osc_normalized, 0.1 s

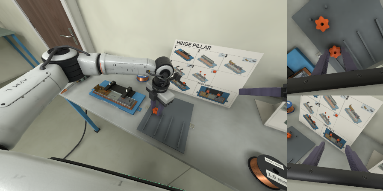R 486 -346 1064, 69 17 -71, 25 -97 1, 68. L 443 7 889, 0 0 -100, -67 -74 0, 38. Base. Head 12 48. Camera 147 16 1328, 66 13 -74, 20 -98 0

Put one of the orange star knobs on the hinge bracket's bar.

[0.000, 0.000, 0.000, 0.000, 0.000, 0.000, -0.06, 0.000, 0.000, 0.000, 0.000, 0.000, 0.000, 0.58, 0.000, 0.000, 0.000, 0.000, 0.000]
